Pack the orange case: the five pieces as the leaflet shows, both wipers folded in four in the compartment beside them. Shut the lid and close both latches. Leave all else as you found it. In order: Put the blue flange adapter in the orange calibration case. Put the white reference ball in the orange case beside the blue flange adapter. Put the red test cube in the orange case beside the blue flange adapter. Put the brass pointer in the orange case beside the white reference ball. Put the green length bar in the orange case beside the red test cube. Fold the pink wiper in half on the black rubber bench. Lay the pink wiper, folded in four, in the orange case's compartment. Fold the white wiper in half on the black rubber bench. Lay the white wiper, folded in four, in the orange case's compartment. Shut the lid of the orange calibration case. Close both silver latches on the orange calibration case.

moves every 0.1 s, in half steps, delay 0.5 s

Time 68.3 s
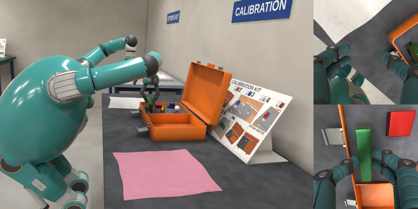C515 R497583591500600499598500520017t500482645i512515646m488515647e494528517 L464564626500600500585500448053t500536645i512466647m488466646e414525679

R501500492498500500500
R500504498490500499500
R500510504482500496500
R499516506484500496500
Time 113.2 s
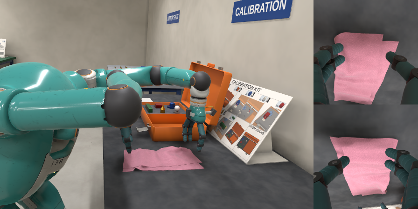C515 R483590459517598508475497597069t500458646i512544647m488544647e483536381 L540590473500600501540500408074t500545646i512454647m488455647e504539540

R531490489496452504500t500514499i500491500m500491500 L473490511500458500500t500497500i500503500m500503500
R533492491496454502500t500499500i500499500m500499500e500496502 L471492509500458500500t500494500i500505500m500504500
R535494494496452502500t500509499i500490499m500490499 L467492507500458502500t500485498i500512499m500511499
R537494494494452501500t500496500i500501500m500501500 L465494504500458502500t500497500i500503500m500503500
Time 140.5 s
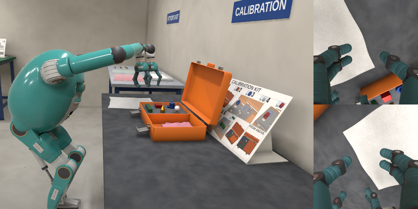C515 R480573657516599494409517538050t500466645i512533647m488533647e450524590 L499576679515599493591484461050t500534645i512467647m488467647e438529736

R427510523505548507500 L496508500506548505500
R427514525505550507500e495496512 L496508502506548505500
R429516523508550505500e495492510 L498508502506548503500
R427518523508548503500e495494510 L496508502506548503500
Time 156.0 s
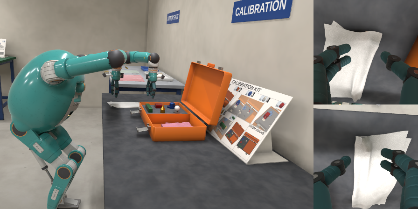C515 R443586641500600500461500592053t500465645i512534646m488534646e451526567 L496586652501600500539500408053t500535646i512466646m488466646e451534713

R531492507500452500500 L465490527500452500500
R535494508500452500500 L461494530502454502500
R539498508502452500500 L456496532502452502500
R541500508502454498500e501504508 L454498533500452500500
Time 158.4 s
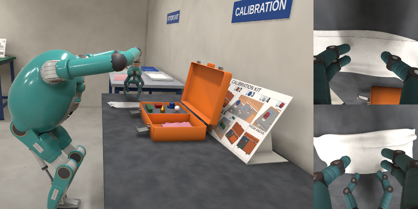C515 R470580646500600500401499487053t500464645i512534646m488534646e453532574 L464600670498594467599507513053t500536646i512466646m488465646e426538753

L501466494506500501500
L497454514520500500500
L493452525534498500500
L493454531542498498500
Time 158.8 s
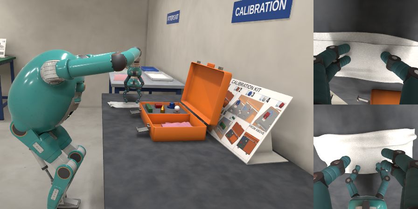C515 R469580646500600500401500487053t500464645i512534646m488534646e453532575 L464604667498594465599507513052t500535645i512465646m488465646e428540751

L493458531544500499500
L496474520528500499500
hold
L500500502
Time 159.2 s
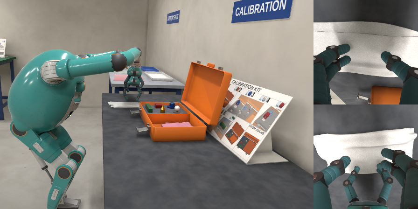C515 R470580646499600500401499487053t500464645i512534646m488534646e453532575 L464599666498596472599506514053t500536646i512465646m488465646e430536749

hold
L500504498498500500500
L503520490480500502500
L504538484462500502500
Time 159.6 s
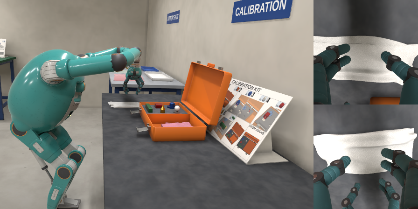C515 R470580646499600500401499487053t500464645i512534646m488534646e453532575 L463590673500600500599500516053t500536646i512465646m488465646e434529742

L506548483456502501500
L506548483460502502500e470530537
L503544488474502501500
L501536494488500499500
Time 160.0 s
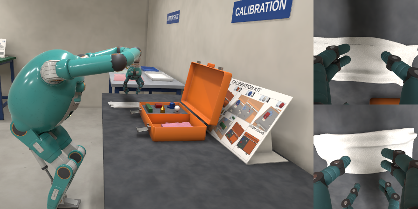C515 R470580646499600500401499487053t500464645i512534646m488534646e453532575 L463591673500600499599500516053t500536646i512465646m488465646e434530743

L501522490
L504510482500500500500
L505506474
L503504472
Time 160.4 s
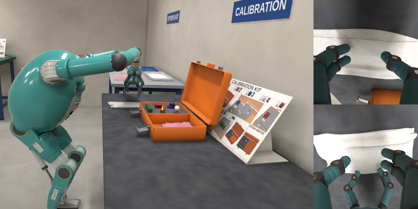C515 R470580646499600500401499487053t500464645i512534646m488534646e453532574 L464601668497595468599508513053t500536646i512465646m488465646e428538751

L502498476
L502488482
L500472498506500501500t500501500
L497460514516500500500
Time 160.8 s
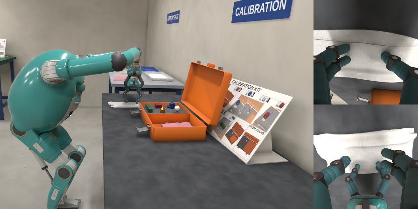C515 R469580646500600500401500487053t500464645i512534646m488534646e453532575 L465604665498594465599507513052t500535645i512465646m488465646e430539750

L493456527526498499500
L490460537534498500500
L492464541538498498500
L492468539536500498500
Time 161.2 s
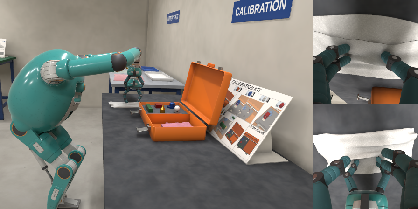C515 R470580646499600500401499487053t500464645i512534646m488534646e453532575 L465603661498594466599507513053t500536645i512465646m488465646e432539747

L495478526522500500500
hold
L500500500502500500500
hold
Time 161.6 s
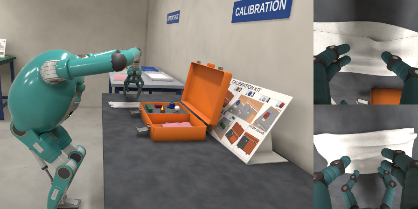C515 R470580646499600500401499487053t500464645i512534646m488534646e453532575 L464594668499599487599503515054t500536645i512465646m488465646e433532744

hold
R500530496500502500500t500498500i500503500m500503500 L502516496496500500500t500502500i500498500m500498500e498498502
R501562492500504500500t500496500i500504500m500504500 L503532492494500499500t500504500i500496500m500496500e500508504
R503576488500504502500t500496500i500504500m500504500 L503538492494500501500m500496500
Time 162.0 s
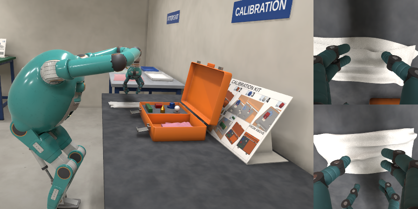C515 R470580646499600500401499487053t500464645i512534646m488534646e453532575 L463590673500600500599500516054t500536645i512465646m488465646e434529742

R503572490502504500500t500496500i500503500m500504500 L503536492494500501500t500503500i500496500m500496500
R501566492500504500500i500502500 L503538494
R500554496 L502536496498500500500
R500542498 L500536498498500500500
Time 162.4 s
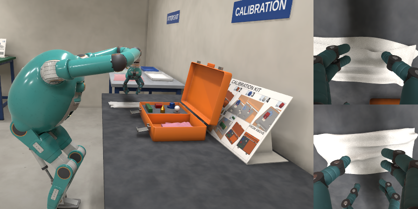C515 R470585645500600500401500488055t500464645i512536646m488535646e454535573 L463593672500600499599500516055t500537645i512465646m488465646e434530742

R500534500 L500532500
R500520500 L498520500
hold
R500510500
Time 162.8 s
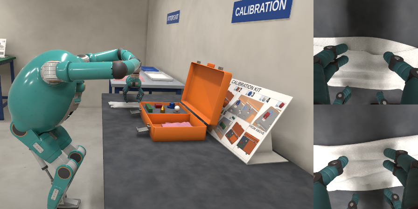C515 R470600643499600500400499491062t500460645i512539646m488539646e455544571 L464601671499600496599501516062t500540645i512461646m488461646e435534742

hold
Rt500504500i500496500m500496500 Lt500496500i500504501m500504500
R500510500500500502500t500512500i500488500m500488500 Lt500488500i500512501m500512500
hold
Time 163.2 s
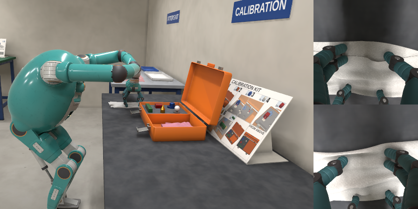C515 R470605643500600500400500491063t500459645i512539646m488540646e455546571 L464605671500600495599501516063t500541645i512461646m488461646e436536743

Rt500504500i500488500m500488500 Lt500488500i500503500m500512500
Rt500497500i500488500m500488500 Lt500488500i500499500m500512500
Ri500488500m500488500 Lt500499500i500501500m500504500
Ri500488500 Lt500486497i500514499m500508498
Rt500514498i500492498m500493498 Lt500473490i500525495m500516494
Rt500529492i500483494m500486494 Lt500464484i500532492m500522491
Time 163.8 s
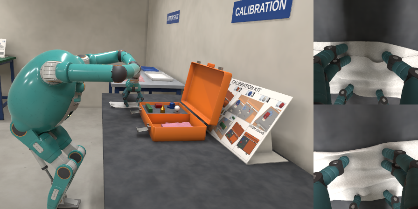C515 R470605644500600500400500491053t500464646i512534646m488533646e455546571 L464605671499600495599502516053t500535646i512462647m488468646e436536743

Rt500539486i500476490m500479490 L506508501t500473487i500532492m500521492
Rt500532487i500477491m500479491 Lt500484493i500524494m500516495
Rt500519492i500482494m500484494 Lt500489497m500515496
Rt500511497i500488497m500488497 Lt500492498i500507499m500513496
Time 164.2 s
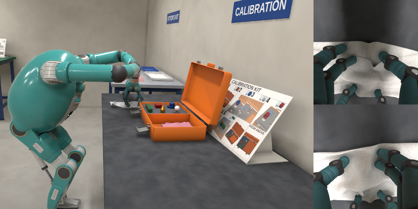C515 R469605644499600500400499491044t500462645i512525647m488520647e455546571 L464605671500600495599501516039t500527645i512462646m488479646e436536743

Rt500508499i500491498m500490498 Lt500494499i500504500m500511497
Rt500506500i500493499m500492499 Lt500499501i500500501m500507498
Rt500502501i500496500m500495500 Lt500502503i500498502m500505500
Rt500498502i500498500m500497500 Lt500504503i500496502m500503500
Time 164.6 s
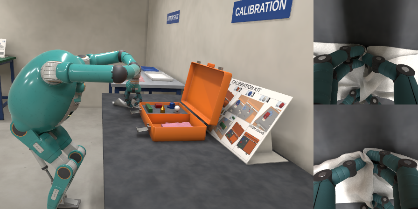C515 R470606643499600500400499491000t500493636i512506640m488506640e455546571 L464606671499600495599502516000t500503637i512491641m488491642e436536742

Rt500497503i500500501m500499501 Lt500505504i500496502m500502501
Rt500496503 Li500495502m500501501
Rt500495503i500502502m500501502 Lt500504502m500499501
Lt500503502i500495502m500499501
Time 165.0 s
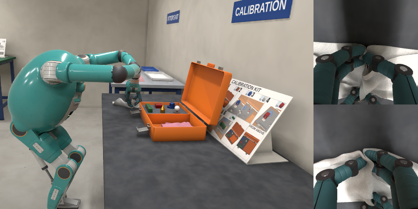C515 R470605643499600500400499491000t500493640i512506643m488505643e455546571 L464606671500600495599501516000t500504639i512490643m488492644e436536743

Rt500495502i500503502m500502502 Lt500503502
Rt500496502
Rt500502500i500498500m500498500 Lt500497499i500500501m500503499
Rt500513495i500490496m500490496 Lt500487493i500509497m500512495
Rt500523487i500482491m500481490 Lt500477486i500517493m500520490
Rt500525485i500480489m500479488 Lt500475484i500520491m500521489
Ri500480489
Lm500522489
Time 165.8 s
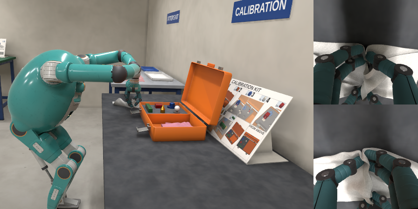C515 R470605643499600500400499491000t500489643i512506644m488504645e455546571 L464605671500600495599501516001t500508643i512488644m488493645e436536743

hold
hold
hold
hold
R502478498 L502476500
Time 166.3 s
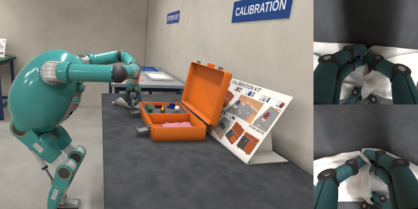C515 R470605643499600500400499491000t500491642i512504644m488503644e455546571 L464606671500600494599501516000t500504642i512493643m488494644e436536743

R502448498e498466500 L502446500
R500430500500500498500e496454500 L500430500500500498500
R498430500 L498428500
R502424498500498498500 L502424498502500498500
R507418495500496496500 L505418494502498498500e497462488
R507412493500494496500 L505414490502496496500e498458484
R507408491500492496500 L507408489504496496500e500458480
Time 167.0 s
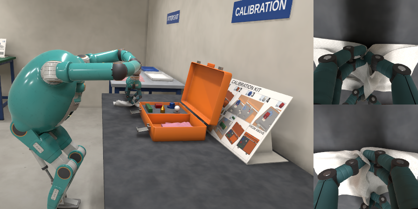C515 R470598643499600500400499491000t500492642i512503644m488503644e455543571 L464598671500600495599501516000t500505642i512493643m488495645e435534743

R507410491500492496500 L509410489504496496500
R511410489500492496500 L511410487504496496500
R516412482501492494500e483448494 L516412480504496496500
R525418472501492492500e476438483 L523418470505498494500
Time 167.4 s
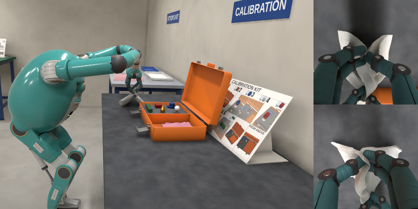C515 R471581642502600500401502489000t500492642i512503644m488503644e453534571 L465581670502600496599499517000t500505642i512493643m488495645e434527742

R536436460501494488500e479454472 L537436458505498490500
R548454447503496486500e486476460 L550456445505498488500
R557474436503498486500e491492453 L557476436503500486500
R561488432503500486500 L561490432503500486500
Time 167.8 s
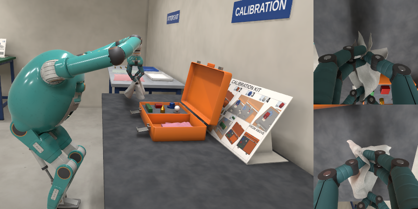C515 R474558639506600501402506482000t500492642i512503644m488502644e450521570 L468558666506600500598494520000t500505642i512493643m488495645e435516734

R562496430501502486500 L561496432503500486500
R561496432501502486500 L561496432502502484500
R561496432504502484500 L561498432502502484500
R561496432504500484500 L561500434504500484500
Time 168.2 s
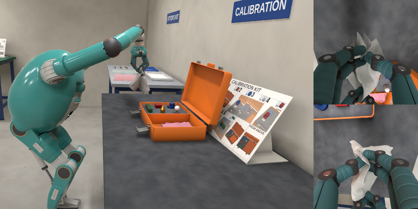C515 R482547630513599503403514479000t500492642i512503644m488503644e447514565 L476548657512599503597487521000t500504642i512493643m488495645e438511724

R562496430503500486500 L561498432504500484500
R557498436501502486500e489506467 L557498438503502486500
R534498463e492500481 L534500461
R511498489500500496500 L511500487498500496500
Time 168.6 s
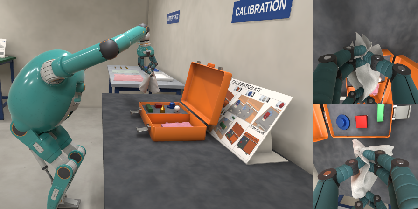C515 R497546613525597505405525481000t500492642i512503644m488503644e445516552 L492546640524597505595475520000t500504642i512493643m488495645e445509702

hold
hold
hold
hold
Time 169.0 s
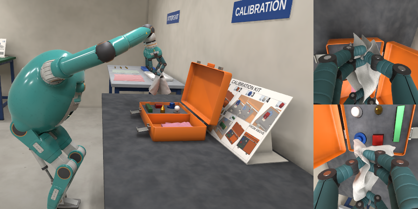C515 R508545600533594507408534482000t500492642i512503644m488503644e443518545 L503546627532594507593467518000t500504642i512493643m488495645e446510685

hold
B501498500
B502495500
B504491500
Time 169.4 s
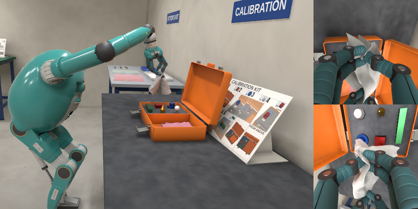C515 R509545601534594507408535481000t500492642i512503644m488503644e443518545 L503546627533594507592466519000t500504642i512493643m488495645e446510686

L500500498 B506487500
B507482500
B509478500
B510476500
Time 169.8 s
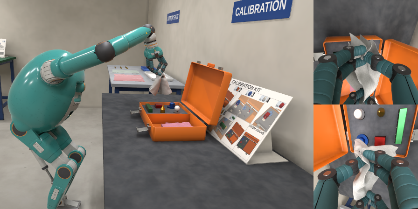C515 R509545600534594507408535481000t500492642i512503644m488503644e443518544 L503545627534594506592466519000t500504642i512493643m488495645e446510685

B511473500
B512470500
B514467500
B515466500
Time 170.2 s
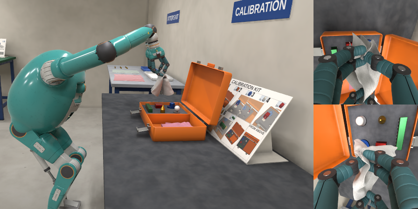C515 R511545594534594507408534481000t500492642i512503644m488503644e445518539 L506546621533594506592466519000t500504642i512493643m488495645e448510680

B515464500
B515463500
B515462500
B516463500
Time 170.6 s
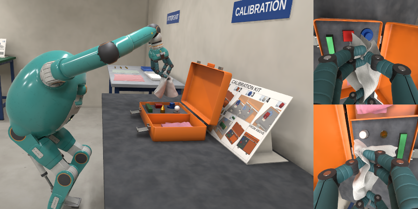C515 R517545579534594507408535481000t500492642i512503644m488503644e452518524 L512545606534594506592466519000t500504642i512493643m488495645e455510664

R500500500 B516463500
B515464500
B514465500
B514467500
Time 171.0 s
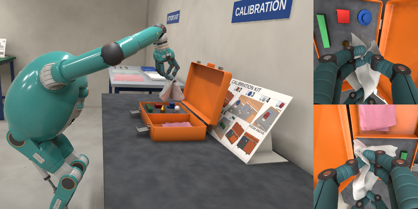C515 R524545563534594507408535481000t500492642i512503644m488503644e458518507 L518545590533594506592466519000t500504642i512493643m488495645e461510648

B513470500
B512472500
B510475500
B509478500
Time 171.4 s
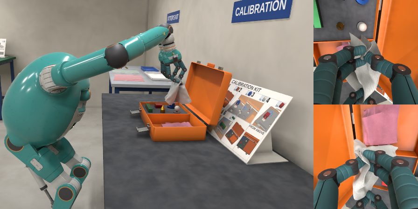C515 R530545549534594507408534481000t500492642i512503644m488503644e464518495 L524546576533594506592466519000t500504642i512493643m488495645e467510636

B508482500
B506486500
B504489500
B502493500
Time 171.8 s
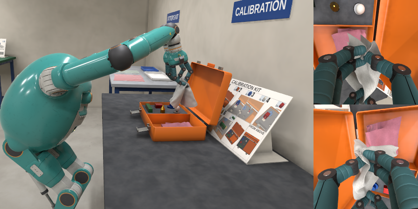C515 R536545534534594507408534481000t500492642i512503644m488503644e470518479 L530546561533594507592466519000t500504642i512493643m488495645e473510620

hold
hold
hold
hold
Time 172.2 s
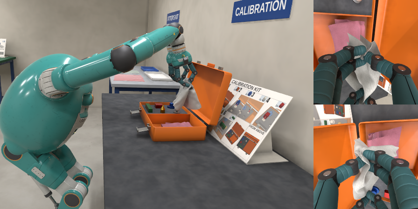C515 R539545528534594507408534481000t500492642i512503644m488503644e473518473 L533546555533594507592466519000t500504642i512493643m488495645e476510614

hold
hold
hold
hold
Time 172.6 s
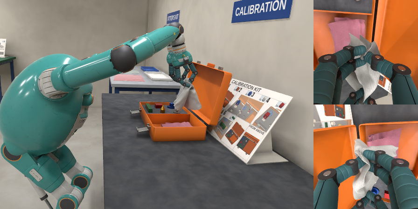C515 R539545527534594507408534481000t500492642i512503644m488503644e473518471 L533545554533594506592466519000t500504642i512493643m488495645e476510612

hold
hold
hold
hold
